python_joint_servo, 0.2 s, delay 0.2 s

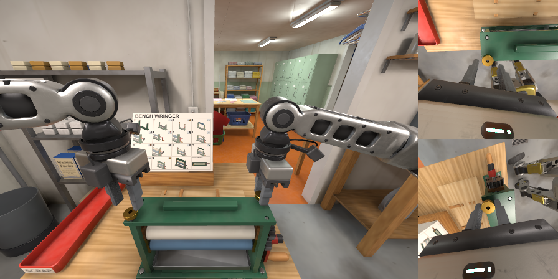R joints 96 57 -79 122 101 -102 -11, 359 -213 259, 0 0 -100, -97 23 0, 29. L joints 119 33 -100 109 114 -88 45, 380 100 294, 0 0 -100, -47 -88 0, 42. Torso joints 470. Base. Head -13 25. Camera 130 -21 537, 88 -21 -42, -23 -97 0
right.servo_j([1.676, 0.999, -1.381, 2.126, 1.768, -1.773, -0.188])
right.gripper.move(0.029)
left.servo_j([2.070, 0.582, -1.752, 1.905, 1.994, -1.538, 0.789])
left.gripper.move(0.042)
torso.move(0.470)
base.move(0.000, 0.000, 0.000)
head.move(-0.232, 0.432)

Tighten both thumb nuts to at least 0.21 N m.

right.servo_j([1.675, 0.998, -1.382, 2.125, 1.767, -1.774, -0.189])
right.gripper.move(0.001)
left.servo_j([2.042, 0.591, -1.767, 1.928, 1.959, -1.509, 0.796])
